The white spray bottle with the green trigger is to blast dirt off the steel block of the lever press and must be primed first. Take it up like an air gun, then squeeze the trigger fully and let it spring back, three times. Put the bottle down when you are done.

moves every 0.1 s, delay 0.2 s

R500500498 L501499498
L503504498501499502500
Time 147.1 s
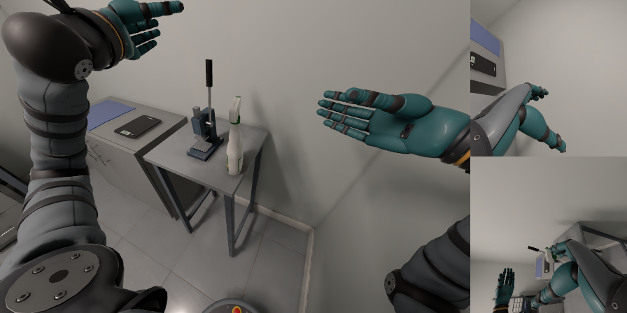C543 R542526314407485535526540588096t515488623i521606624m504606625r487607622l472604602e578588259 L465502356568486572571487431096t515512623i521394624m504394625r487393622l472396602e415561302

L507512498503496504500
L511522499504493508500
L516531500505492511500
L519535498506491512500
L520536496506491512500
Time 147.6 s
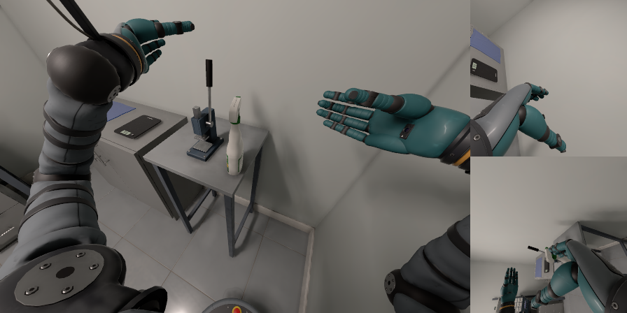C543 R542526314407485535526540588096t515488623i521606624m504606625r487607622l472604602e578589259 L470511357562490578578499437096t515512623i521394624m504394625r487393622l472396602e414565301

R501499498 L519535494507492512500e508515501
L519535492507492512500e509517502
L520535490507492512500e515521504
L521534488508492512500e518525503
L520534484508492512500e518526501
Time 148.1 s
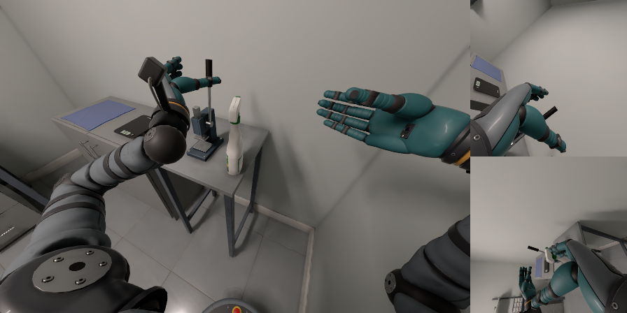C543 R542526314407485535526540588096t515488623i521606624m504606625r487607622l472604602e578588259 L480532354551492586584525452096t515512623i521394624m504394625r487393622l472396602e419574302

L520534482508492512500e518526499
L519530482508493511500
L516525483507494510500e517526493
L512519486506495508500e513524491
L509514489505496505500e510518491
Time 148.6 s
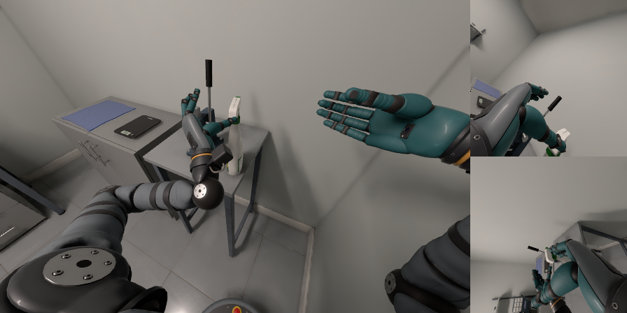C543 R542526314407485535526540588096t515488623i521606624m504606625r487607622l472604602e577588259 L490550346540490591582549469096t515512623i521394624m504394625r487393622l472396602e429589301

L505508493503498503500e506511494
R500500499 Le502505497
L500500499
hold
hold
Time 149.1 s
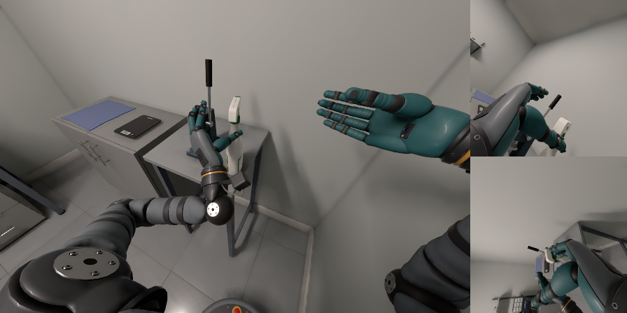C543 R542526314407485535526540588096t515488623i521606624m504606625r487607622l472604602e577588259 L492553343538488592580555475096t515512623i521394624m504394625r487393622l472396602e431594298

hold
hold
L500498498
hold
L500499498
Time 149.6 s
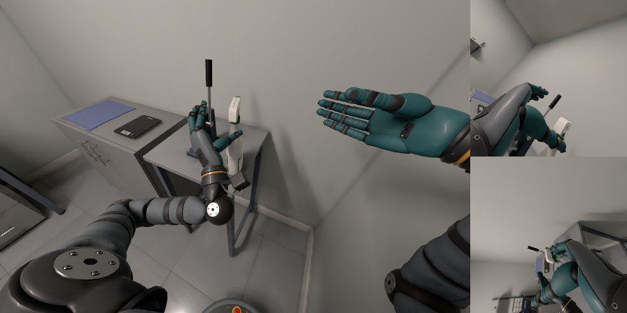C543 R542526314407485535526540588096t515488623i521606624m504606625r487607622l472604602e577588259 L492553343538488592580554475096t515512623i521394624m504394625r487393622l472396602e431594298

hold
hold
L503506507
L507512516
L510516524
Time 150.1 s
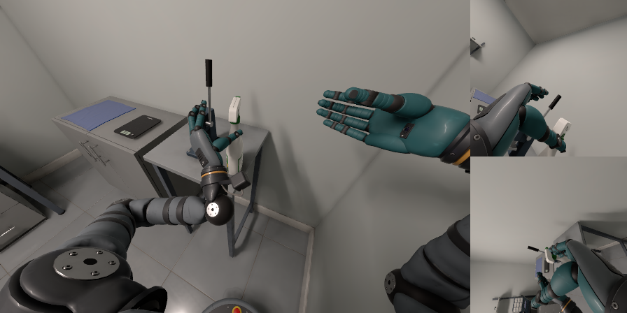C543 R542526314407485535526540588096t515488623i521606624m504606625r487607622l472604602e577588259 L492554345538488592580554475096t515512623i521394624m504394625r487393622l472396602e431594298

L512517529
L513516532500501500500e512499507
L514513533e514498509
L514509534e518498510
L514505534
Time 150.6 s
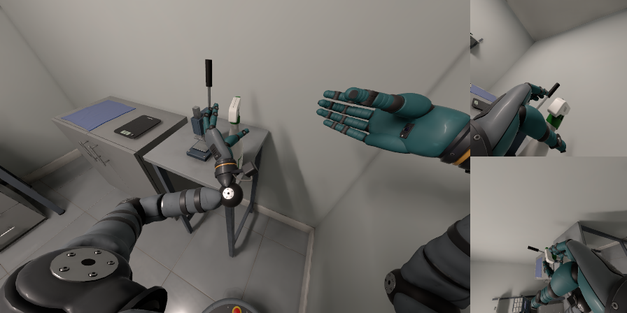C543 R542526314407485535526540588096t515488623i521606624m504606625r487607622l472604602e577588259 L499563361538487591580554474096t515512623i521394624m504394625r487393622l472396602e437595300

L512502527
L509500519
L506499512
L503499508
L501499503
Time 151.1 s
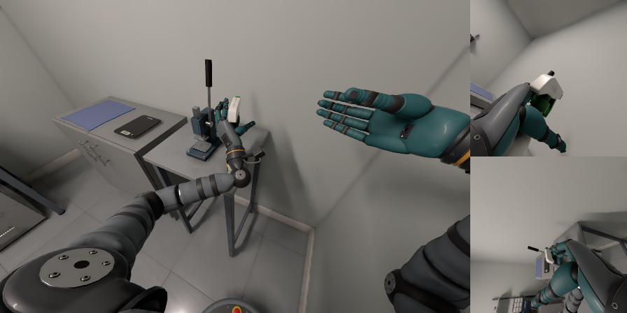C543 R542526314407485535526540588096t515488623i521606624m504606625r487607622l472604602e577588259 L505565375538487591580554474096t515512623i521394624m504394625r487393622l472396602e445594304

hold
hold
hold
hold
Li501500500r500505501
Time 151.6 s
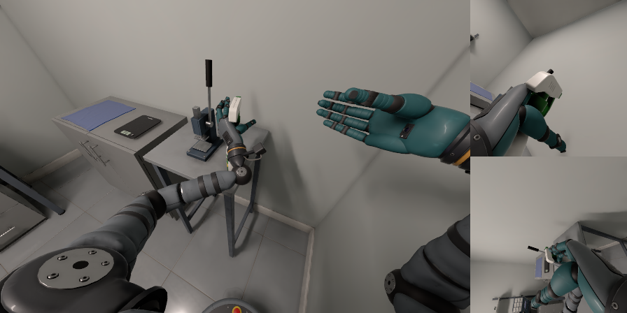C543 R542526314407485535526540588096t515488623i521606624m504606625r487607622l472604602e577588259 L505565377539488591580554474096t515512623i521394624m504394625r487393622l472396602e445594304

Lm501500500r500528499l501515506
Li502500500m502500500r501560478l505546502
Lr502557452l507562477
Lr505532448l506545454
Ll503516461
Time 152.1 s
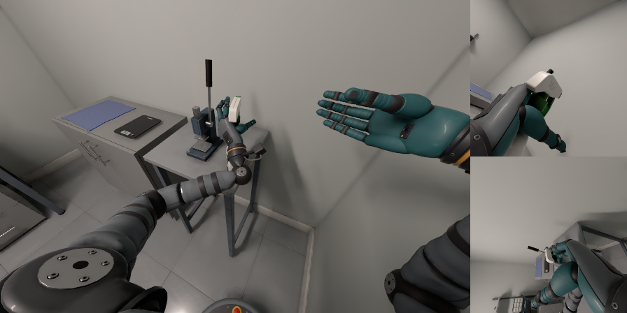C543 R542526314407485535526540588096t515488623i521606624m504606625r487607622l472604602e577588259 L505565377539488591580554474096t515512623i523395624m506394625r489453598l475444602e445594304

Lr500500489l500501479
Lr500499495l501500495
Lr500499495l501500496
L500497498r500499494l501500496
L500492498r500500495l501500496
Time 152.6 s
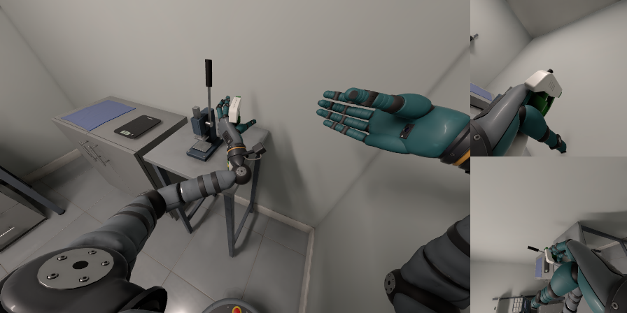C543 R542526314407485535526540588096t515488623i521606624m504606625r487607622l472604602e577588258 L505565377539488591579555474096t516513623i523394624m506394625r490460570l478460563e445594304

L500483498r500500495l501500496
L500473498r500500495l501501497
L500467497t499498501r500501495l500501500e502488509
L500468497
L500473498
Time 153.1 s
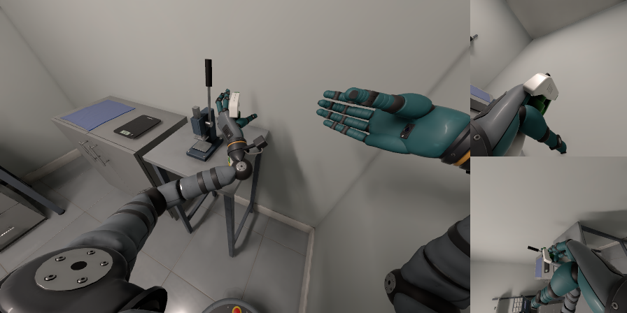C543 R542526313407485535526540588096t515488623i521606624m504606625r487607622l472604602e577588258 L505556376538486591580554474096t515513623i523394624m506394625r490459567l479461558e446591306

L500479499t499498501
L500487499r501501495
hold
L501497498t500496501
hold
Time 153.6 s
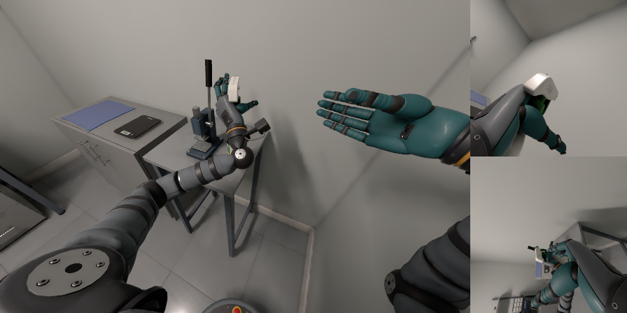C543 R542526314407485535526540588096t515488623i521606624m504606625r487607622l472604602e577589258 L505547376538486591580555475096t515514622i523394624m506394625r490459567l478461559e446589308

L500498498t500495502
hold
Lt500498501r500501499
Li499500500m500505500
Li497500500m499529496
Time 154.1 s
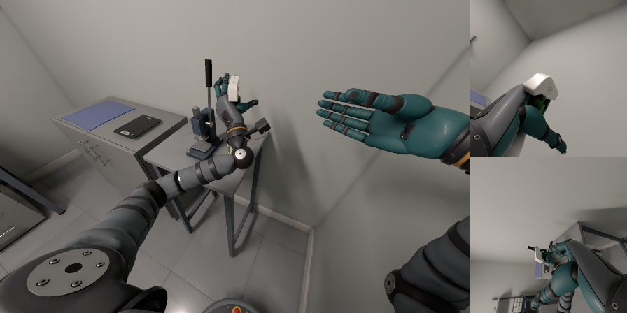C543 R542526314407485535526540588096t515488623i521606624m504606625r487607622l472604602e577589258 L505547376538486591580555475096t516513623i523394624m506394625r490459567l478461559e446589308

Li494500500m499553477
Li493500500m500551460
Lm501529456
Lm501510472
Lm501505480
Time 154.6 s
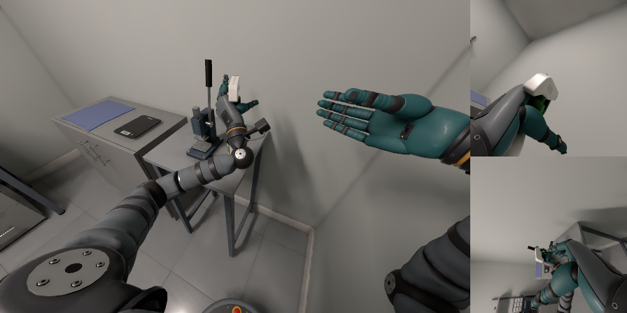C543 R542526314407485535526540588096t515488623i521606624m504606625r487607622l472604602e577589258 L505547376538486591580555475076t516514622i516395624m505452592r490459567l478461559e446589308

Lt499497501m501504484
Lm501503483
Lt499498501m501504494
Li502498500m500502498
Li505498500m499493518
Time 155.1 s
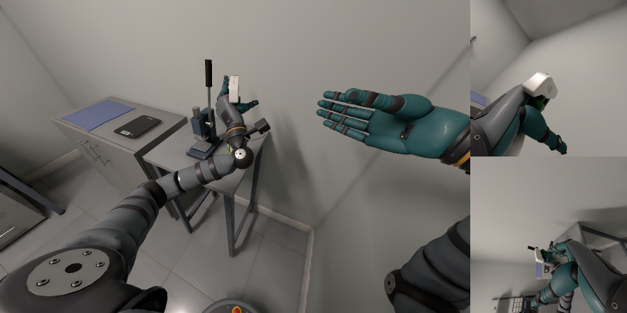C543 R542526314407485535526540588096t515488623i521606624m504606625r487607622l472604602e577589258 L505547376538486591580555475075t516515622i515396624m506453587r490459567l478461559e446589308

Li507499500m499472533
Li506499500m500450530
Lm502453517
Lm502472503
Lt500496501m501487500
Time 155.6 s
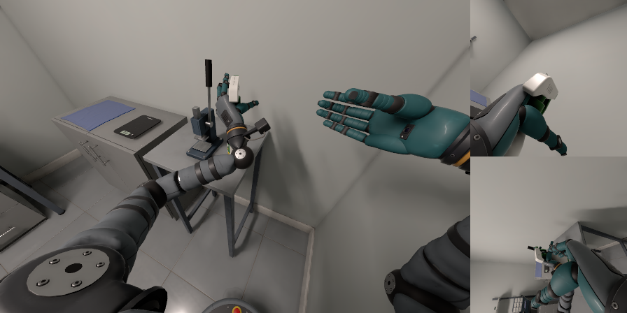C543 R542526314407485535526540588096t515488623i521606624m504606625r487607622l472604602e577589258 L505547376538486591580554475096t515516622i523394624m505406625r490459567l478461559e446589308

Lt500496501
Lt499498500
Lm500501500
Li498500500m499519499
Lt500500501i494501500m498545485
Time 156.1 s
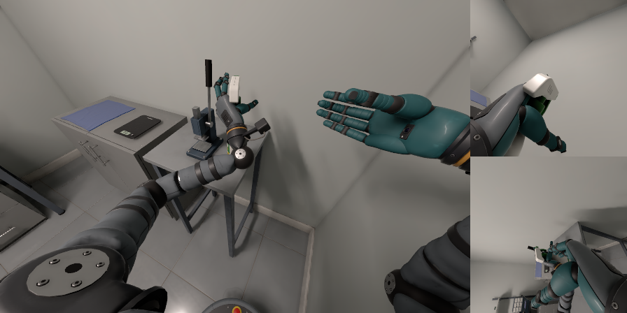C543 R542526314407485535526540588096t515488623i521606624m504606625r487607622l472604602e577589258 L505547376538486591580554475096t515512622i523394624m506394625r490459567l478461559e446589308

Li493501500m500555462
Li494501500m501539457
Li497500500m502516470
Lm501507481
Lt500497501m501504486
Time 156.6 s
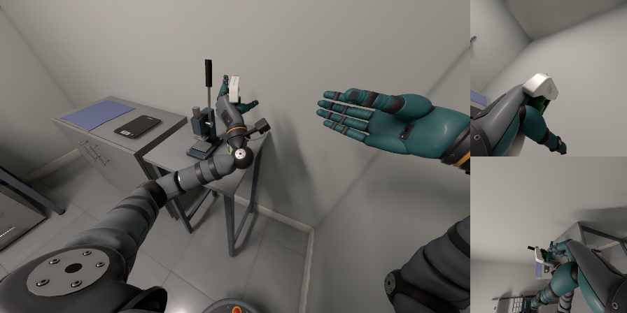C543 R542526314407485535526540588096t515488623i521606624m504606625r487607622l472604602e577589258 L505547376538486591580554475076t515514622i515395624m505453589r490459567l478461559e446589308

Lm501504486
Lt500498501m500503491
Li501499500m500503495
Li504498500m499497511
Li506499500m499479529
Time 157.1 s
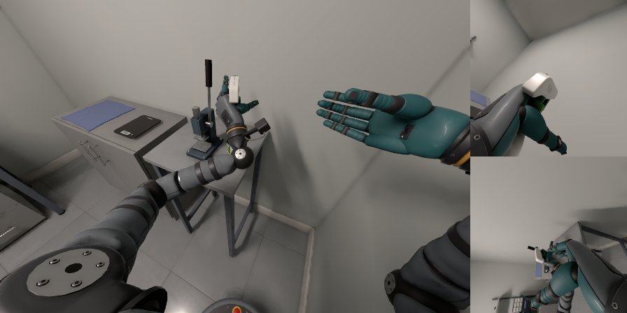C543 R542526314407485535526540588096t515488623i521606624m504606625r487607622l472604602e577589258 L505547376538486591580554475076t516516622i515396624m505453588r490459566l478461559e446589308

Li507499500m498458534
Lm501453521
Lm503462507
Lt499497501m503480500
Lt499496501
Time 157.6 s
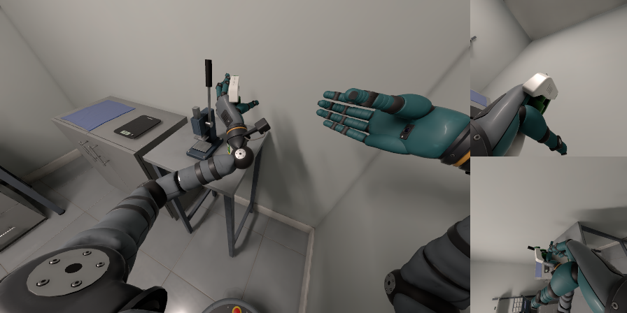C543 R542526314407485535526540588096t515488623i521606624m504606625r487607622l472604602e577589258 L505547376538486591580554475096t516515622i523396625m505402626r490459567l478461559e446589308

Lt499497501
Li499498499m500505500
Li497498499m499529496
Lt500498501i494498499m499553477
Li493497499m500551460
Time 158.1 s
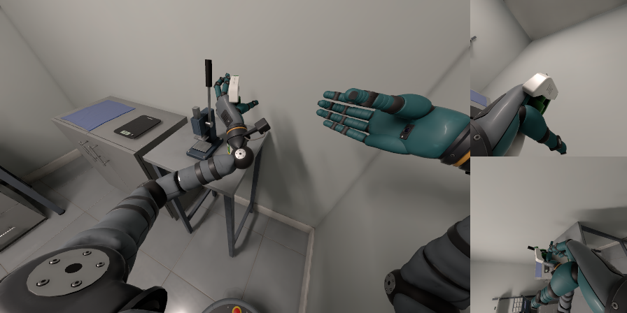C543 R542526314407485535526540588096t515488623i521606624m504606625r487607622l472604602e577589258 L505547376538486591580554475096t515515622i522397625m506405625r490459567l478461559e446589308

Lm500529456
Lm500510473
Lm501505481
Lt500497501m501503484
Lt499497501m501503483
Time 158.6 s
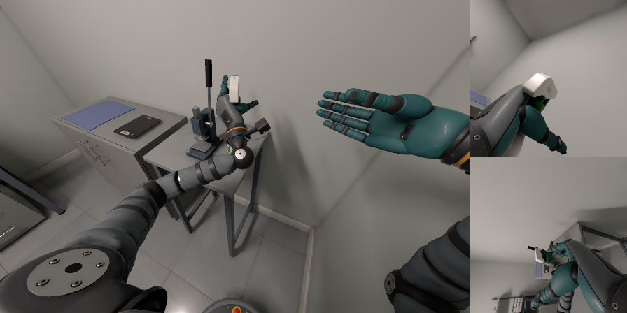C543 R542526314407485535526540588096t515488623i521606624m504606625r487607622l472604602e577589258 L505547376538486591580554475075t516514622i515395624m505453587r490459566l478461559e446589308

Lt499498500m501503494
Li502500500m500502499
Lt500498501i505499501m499493518
Lt500499501i507499501m499473533
Li506500501m499453530
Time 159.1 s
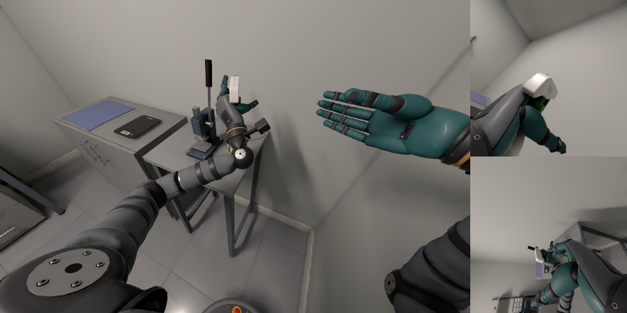C543 R542526314407485535526540588096t515488623i521606624m504606625r487607622l472604602e577589258 L505547376538486591580554475076t515514622i518394624m505452596r490460567l478461559e446589308

Lm502451517
Lm502472504
Lm502486500
Lt499496501
L501500499t499496501r501501499
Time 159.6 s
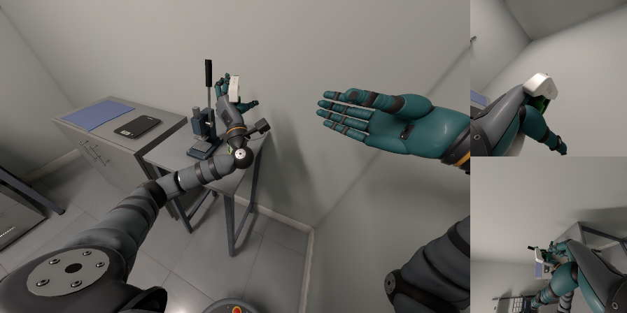C543 R542526314407485535526540588096t515488623i521606624m504606625r487607622l472604602e577589258 L505547376538486591580554475096t516515622i523396625m506398626r490459567l478461559e446589308

L501506499499501501500t499496501
L502513500499502501500r501501498
L502519500499502501500
L501522500500502501500
L501519499500502501500e497503498
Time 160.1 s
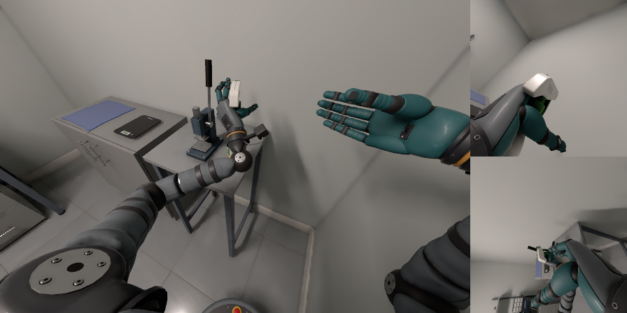C543 R542526314407485535526540588096t515488623i521606624m504606625r487607622l472604602e577589258 L506553377541486590579555473096t515512623i523396625m507394626r490459567l478461559e445591306

L500515499
L500511499
L500509498r500501497
L501506498
L501503499
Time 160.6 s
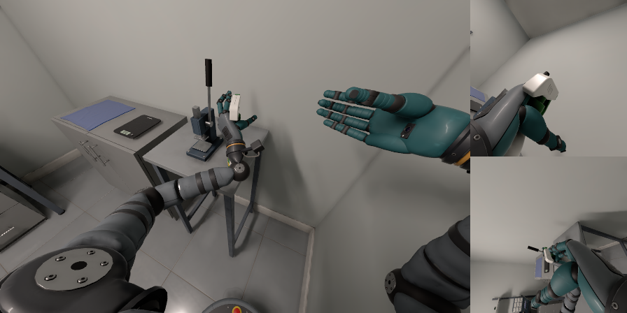C543 R542526314407485535526541588096t515488623i521606624m504606625r487607622l472604602e577588258 L506562377542485589578556473096t515512623i523396625m507394626r490460567l478461559e444593304

Lt500498500
hold
Lt499497500
Lt499497500r500501496
hold
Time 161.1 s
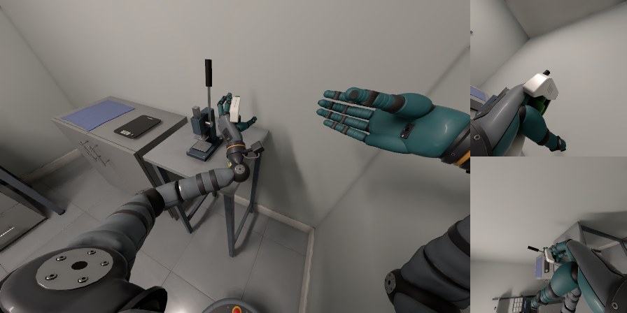C543 R542526314407485535526540588096t515488623i521606624m504606625r487607622l472604602e577588259 L506563378542486590578556472096t516510623i523396625m507394626r490459567l478461559e444593305

Lt499504500r500500499
Lt499504500
Li499498499m499499499r500502510l500500502
Li498498499m498499499r498492536l501500524
Lr496460553l498478546
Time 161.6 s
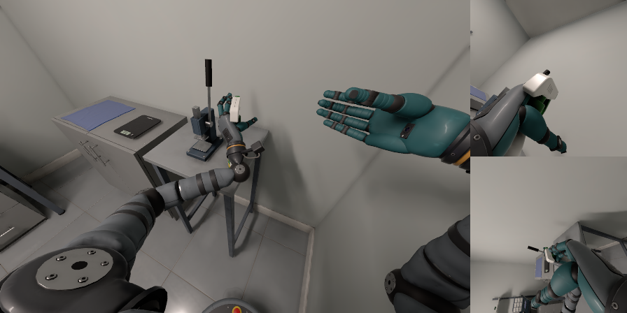C543 R542526314407485535526540588096t515488623i521606624m504606625r487607622l472604602e577588259 L506563377542486590578556472096t516513623i523396625m506394626r490460569l478461560e444593305

Lr496437541l493443541
Lm499500500r498447516l492438517
Lr502475501l496462498
Lr502489498l500485494
Ll500494497
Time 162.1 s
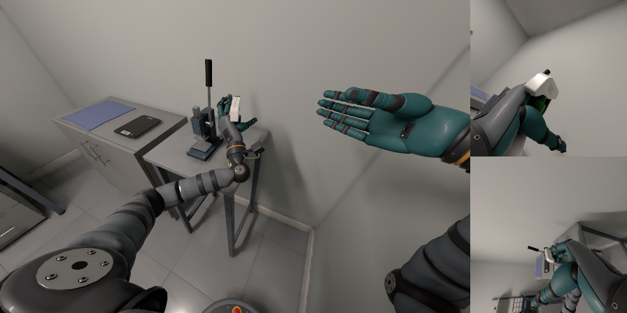C543 R542526314407485535526540588096t515488623i521606624m504606625r487607622l472604602e577588259 L506563377542487590578556472096t515512623i521397625m504393625r486399623l472402606e444593305

L499500498r500496499
L498501495l500498499
L496501490
L494500483
L491500475
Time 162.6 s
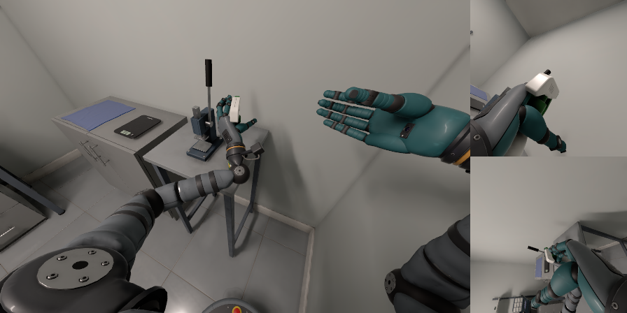C543 R542526314407485535526541588096t515488623i521606624m504606625r487607622l472604602e577588259 L505564375542487590578556472096t515512623i521397625m504393625r488393622l472396602e443593304

L488499465e483501491
L486499458e480501490
L485499455e481502488
L485499455
L486498456
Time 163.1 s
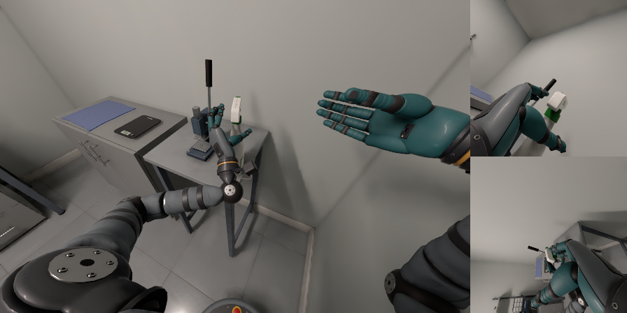C543 R542526314407485535526540588096t515488623i521606624m504606625r487607622l472604602e577588259 L499564356542487590578556472096t515512623i521397625m504393625r488393622l472396602e433595298

L486498458
L488499466
L492499476
L497499487
hold
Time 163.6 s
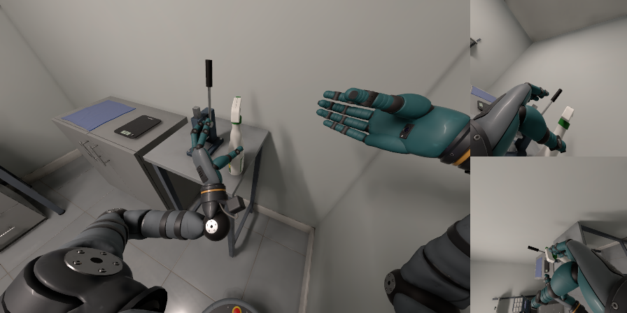C543 R542526314407485535526540588096t515488623i521606624m504606625r487607622l472604602e577589259 L492563337542487590578556471096t515512623i521397625m504393625r488393622l472396602e427597292

hold
hold
hold
hold
hold
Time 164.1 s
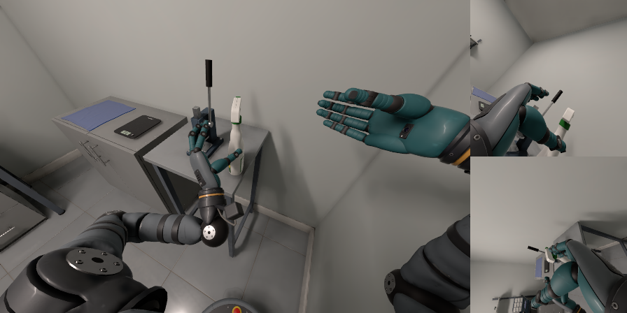C543 R542526314407485535526540588096t515488623i521606624m504606625r487607622l472604602e577589259 L492563336542486590578556472096t515512623i521397625m504393625r488393622l472396602e427597291

L501500498
hold
hold
hold
hold
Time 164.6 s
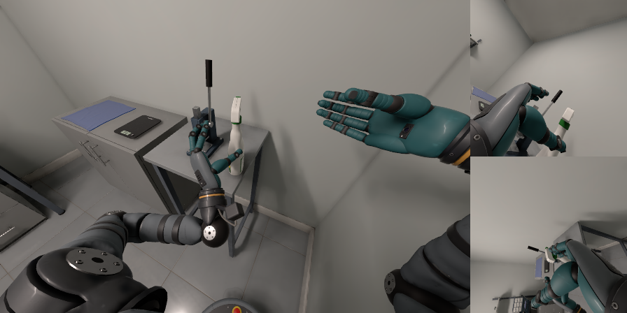C543 R542526314407485535526540588096t515488623i521606624m504606625r487607622l472604602e577589259 L492563336542486590578556472096t515512623i521397625m504393625r488393622l472396602e427597291

hold
hold
hold
hold
hold
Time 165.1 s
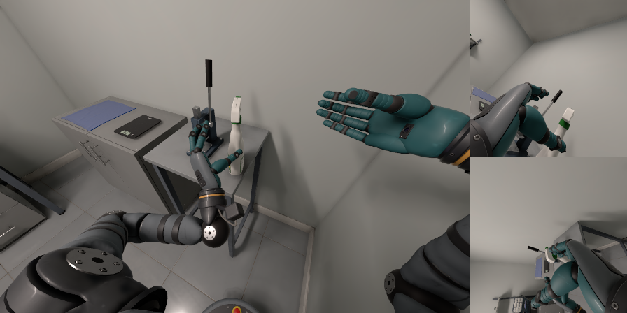C543 R542526314407485535526540588096t515488623i521606624m504606625r487607622l472604602e577589259 L492564336542486590578556472096t515512623i521397625m504393625r488393622l472396602e427597291

hold
hold
hold
hold
hold
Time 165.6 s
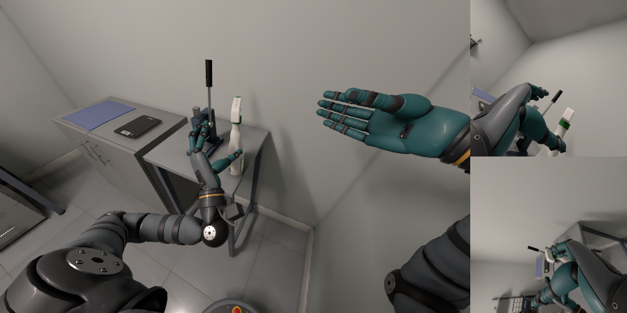C543 R542526314407485535526540588096t515488623i521606624m504606625r487607622l472604602e577589259 L492563336542486590578556472096t515512623i521396625m504393625r488393622l472396602e427597291

hold
hold
hold
hold
hold
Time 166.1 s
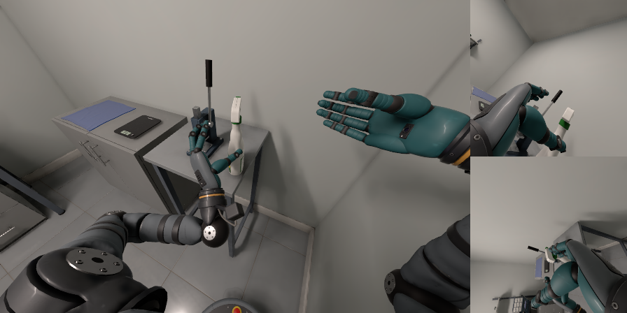C543 R542526314407485535526540588096t515488623i521606624m504606625r487607622l472604602e577589259 L492563336542486590578556472096t515512623i521396625m504393625r488393622l472396602e427597291

hold
hold
hold
hold
hold
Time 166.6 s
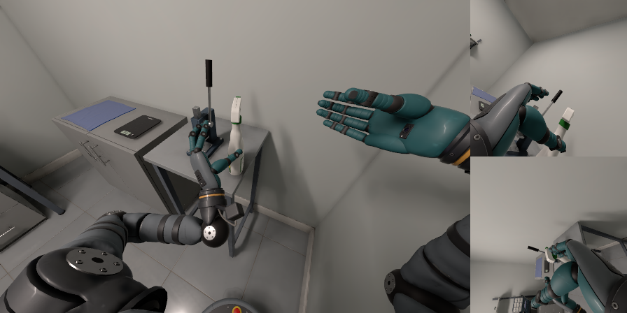C543 R542526314407485535526540588096t515488623i521606624m504606625r487607622l472604602e577589259 L492563336542486590578556472096t515512623i521396625m504393625r488393622l472396602e427597291

done
